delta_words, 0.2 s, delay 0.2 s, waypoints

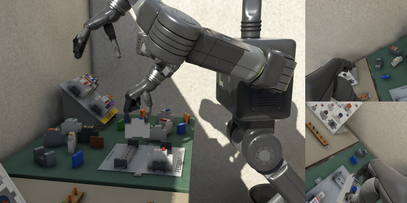R -50 291 969, -1 100 -1, -99 -1 -14, 25, tips 15 18 124, 15 73 125, 6 44 64, -9 41 57, -21 40 52. L -160 70 898, 0 100 0, 100 0 5, 96, tips 15 12 123, 21 -106 124, 4 -106 125, -13 -107 122, -28 -104 102. Base. Camera 458, 0 23 97, 100 -1 0

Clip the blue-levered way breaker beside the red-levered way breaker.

R right 56 up 8 near 20 tipaway 1 cw 12 close 15t501514497i501486497m500501498r499501499l500500500 L up 1 tipaway 0 B500500500
